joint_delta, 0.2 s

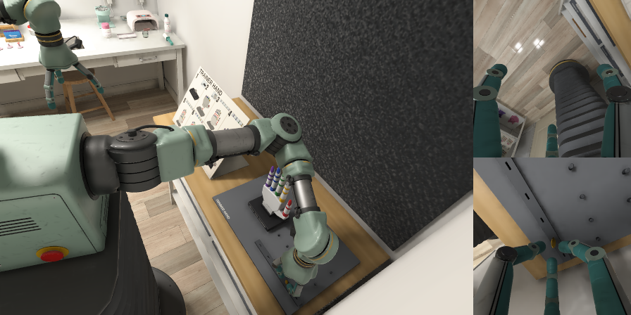R joints 70 70 130 111 79 87 102, -134 -571 63, 0 0 -100, -69 -72 0, 24, tips 0 -20 146, 17 10 146, -17 10 146. L joints 111 10 -96 87 -104 108 -49, 482 -13 336, 0 0 -100, 0 -100 0, 142, tips 0 82 147, 71 -41 147, -71 -41 147. Torso joints 397. Base. Camera -326 -276 820, 65 -26 -71, -27 -96 11

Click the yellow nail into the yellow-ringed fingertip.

R496503514497508488502495t500504500i496498500m504498500 L500500500501500500501500 B500500500
